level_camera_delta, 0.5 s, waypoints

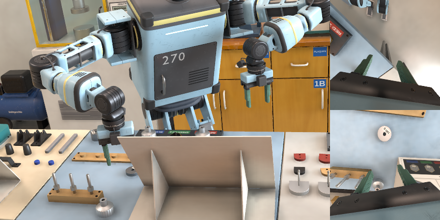R -234 750 1340, 0 100 1, 100 -1 5, 68. L 260 751 1671, 0 100 0, 94 0 33, 68. Base. Camera 862, -5 41 91, 99 12 0

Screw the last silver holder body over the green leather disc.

R450513389500534501504 L500500500 B500500500
